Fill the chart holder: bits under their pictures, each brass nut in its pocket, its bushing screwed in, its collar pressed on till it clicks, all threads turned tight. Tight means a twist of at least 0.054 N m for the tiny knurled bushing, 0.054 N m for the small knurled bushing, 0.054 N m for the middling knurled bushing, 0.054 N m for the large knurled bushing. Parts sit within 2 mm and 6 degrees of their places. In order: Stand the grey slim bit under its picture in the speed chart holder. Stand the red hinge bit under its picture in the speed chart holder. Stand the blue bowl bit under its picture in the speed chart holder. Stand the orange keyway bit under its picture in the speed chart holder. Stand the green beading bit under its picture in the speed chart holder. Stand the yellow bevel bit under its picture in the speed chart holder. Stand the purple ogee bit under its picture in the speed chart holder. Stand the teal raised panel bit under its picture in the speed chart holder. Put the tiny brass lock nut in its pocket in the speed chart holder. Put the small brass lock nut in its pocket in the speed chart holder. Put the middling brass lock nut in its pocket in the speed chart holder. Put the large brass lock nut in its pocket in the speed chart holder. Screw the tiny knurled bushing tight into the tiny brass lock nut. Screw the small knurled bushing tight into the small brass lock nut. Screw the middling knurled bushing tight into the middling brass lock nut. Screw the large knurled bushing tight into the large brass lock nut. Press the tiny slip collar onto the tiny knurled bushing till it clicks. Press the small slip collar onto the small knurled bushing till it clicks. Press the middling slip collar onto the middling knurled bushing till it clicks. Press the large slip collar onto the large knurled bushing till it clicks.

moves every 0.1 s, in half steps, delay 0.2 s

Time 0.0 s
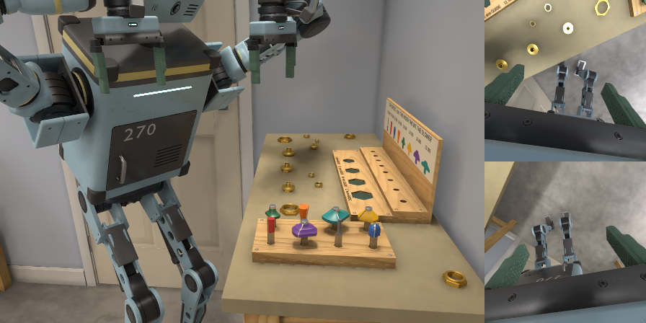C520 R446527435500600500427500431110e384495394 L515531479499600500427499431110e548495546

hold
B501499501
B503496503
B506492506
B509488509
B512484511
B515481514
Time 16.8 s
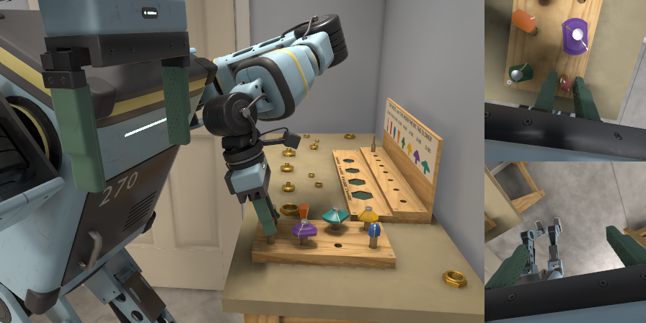C520 R478527325500600500462500408110e426507280 L508587401530595495487499401024e540510459

hold
L500496500
L500478500
L502454503
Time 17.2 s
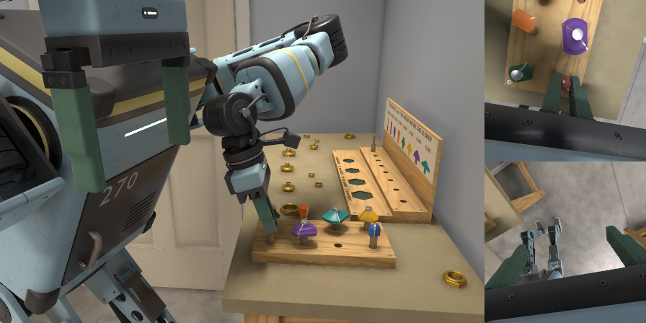C520 R478527325500600500462500408110e426507280 L508587401530595495487499401012e540510458

L510432515
L522418531
L539428551
L554448565e494488608
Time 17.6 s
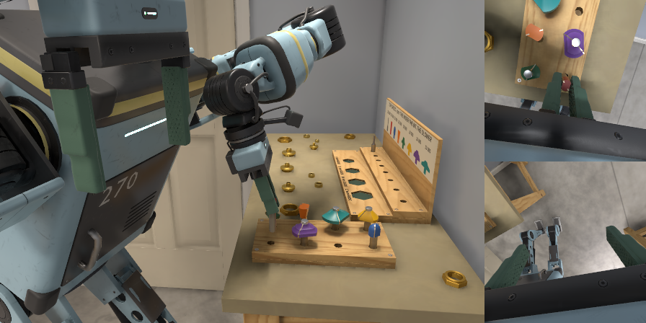C520 R478527325500600500462500408110e426507280 L510576403530595495487499401012e539505463

L565472577e492506619
L568490581e489522621
L568500581e482532616
L568500581e474536612
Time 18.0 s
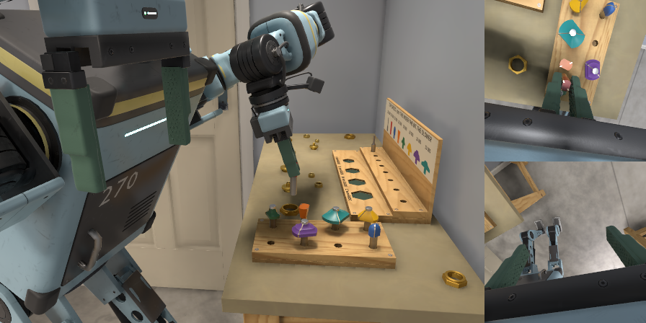C520 R478527325500600500462500408110e426507280 L522566417530595495487499401012e538503486

L568500584e465536609
L566500585
L565500587
L565500587
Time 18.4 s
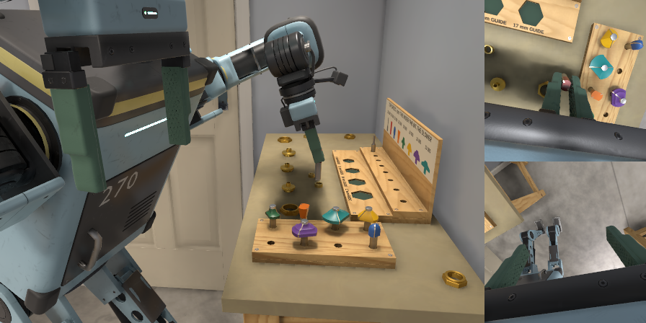C520 R478527325500600500462500408110e426507280 L537566435530595495487498401012e532510511

L562500586
L562498586
L562498586
L562500586
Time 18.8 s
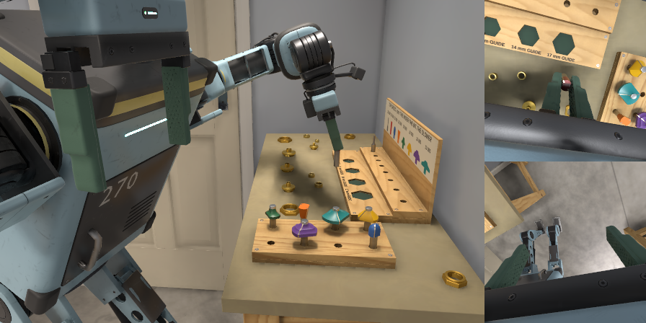C520 R478527325500600500462500408110e426507280 L550566453530595494487498401012e522520530

L562500586
L562500586
L562500586
L559500586
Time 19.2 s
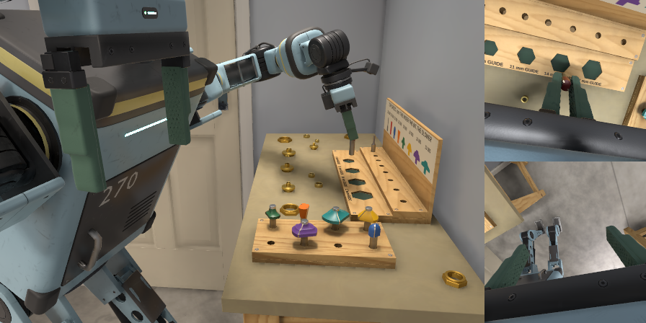C520 R478527325500600500462500408110e426507280 L564566472530595494487498401012e512527540

L560500587
L562500586
L562504586
L560512580
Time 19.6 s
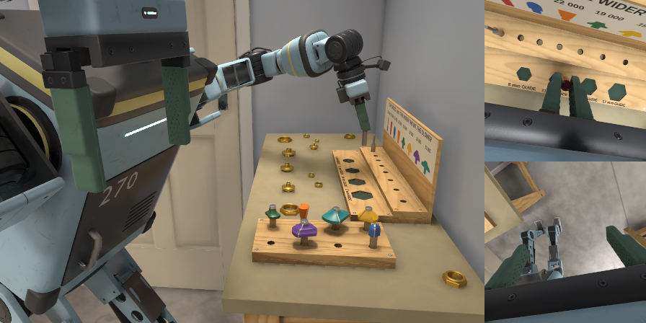C520 R478527325500600500462500408110e426507280 L576566488530595494487498401012e507531544

L554536572
L544556557e502502499
Re504504499 L527558537
L513546518
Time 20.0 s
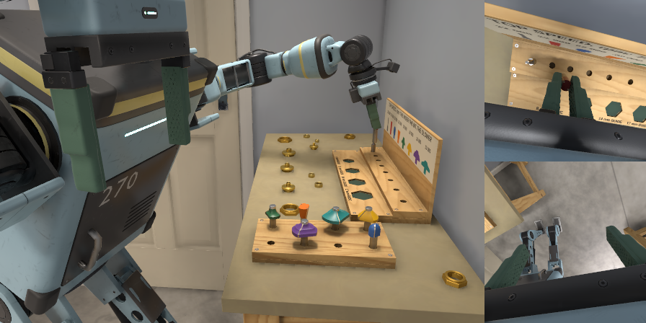C520 R478527325500600500462500408110e426507280 L590571507530595494487498401012e506532545

L503526505
hold
L500500497
hold
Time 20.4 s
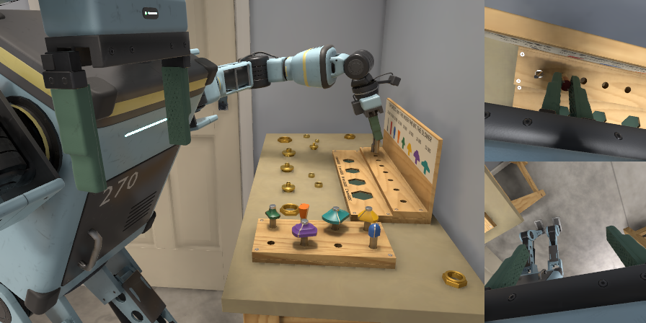C520 R478527325500600500462500408110e426507280 L593579511531595494487498401012e506533545

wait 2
L499500498
hold
L499500498
hold
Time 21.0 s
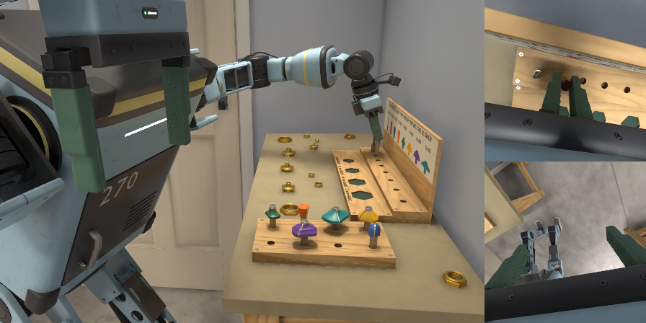C520 R478527325500600500462500408110e426507280 L593579510531595494487498401012e506533545

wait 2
L500502500
L500506500
L498510501
L500512503
L500512503
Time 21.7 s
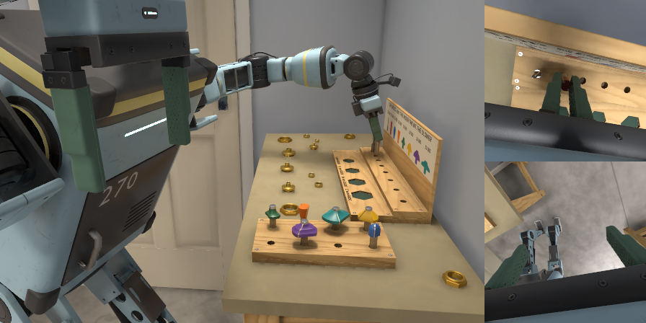C520 R478527325500600500462500408110e426507280 L593580510531595494487498401012e506533545

L498510501502498499500
L498512501
L500512500
L500512500498500501500
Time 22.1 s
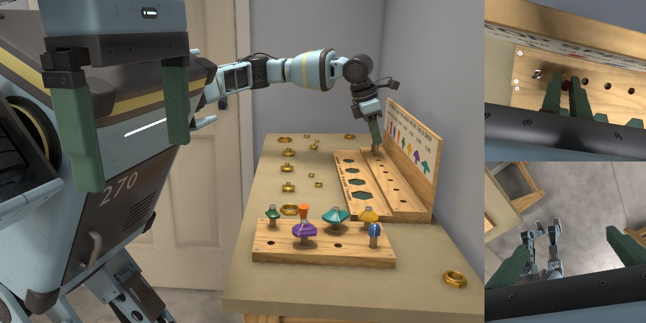C520 R478527325500600500462500408110e426507280 L593582511531595495487499401012e506534545

L500510500
L500508500
L500504500500500500510
L500500500500500500507
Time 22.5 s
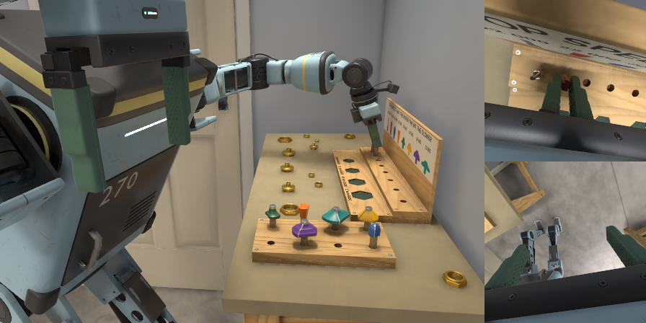C520 R478527325500600500462500408110e426507280 L593585511531595495488498401012e506534545

hold
hold
hold
hold
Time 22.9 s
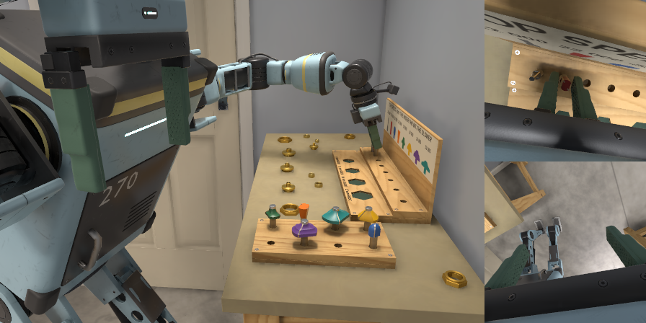C520 R478527325500600500462500408110e426507280 L593585511531595495488498401019e506534545

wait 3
L501500502
hold
L500500500
hold
hold
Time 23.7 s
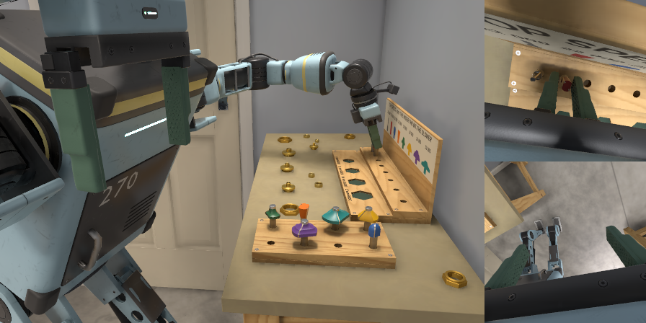C520 R478527325500600500462500408110e426507280 L593585511531595495488498401019e506534545

L494482502
L488462501
L478454479
L470460448
L468474422
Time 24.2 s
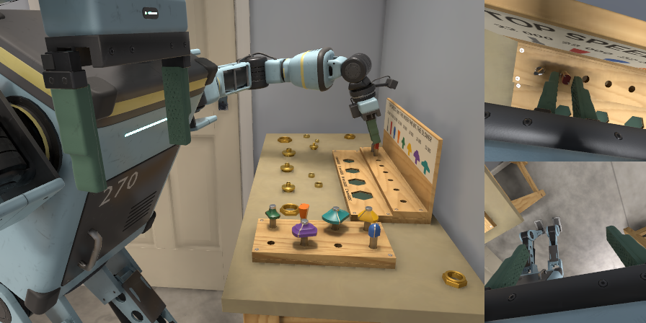C520 R478527325500600500462500408110e426507280 L591580511531595495488498401019e505534546

L467490406501500502511
L467500398
L467502398
Re500500500 L467502398e537484473
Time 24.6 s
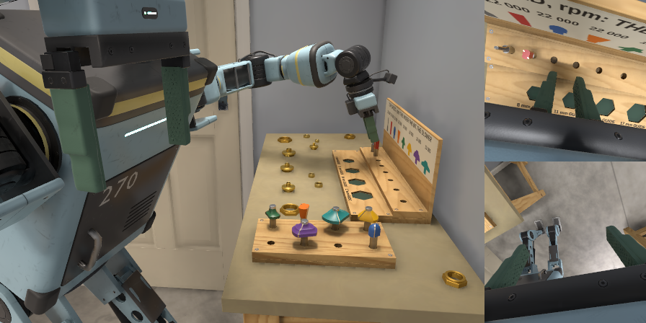C520 R478527325500600500462500408110e426507280 L584575494531595495488499401030e507533545

L465502397
L467500398
L467502398
L468500397e550482447
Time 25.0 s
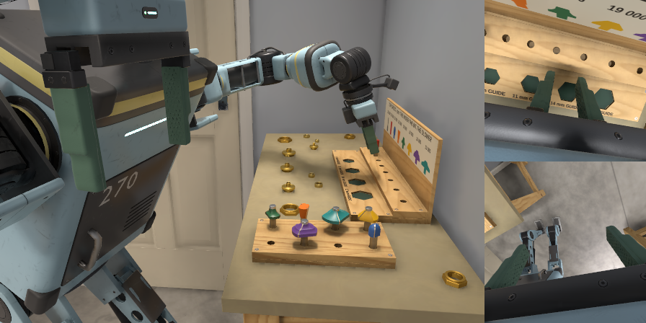C520 R478527325500600500462500408110e426507280 L576576472531595496488499401030e515530538

L467502398e551480441
L467500398e553484433
L467500398e551484427
L468502397e549484418
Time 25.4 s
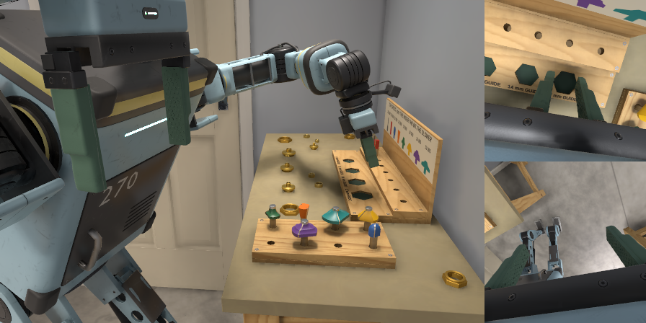C520 R478527325500600500462500408110e426507280 L568576450530595496488500401030e526527527

L467504398e544484414
L467504398e540490412
L467502398e535492408
L467502398e529492403
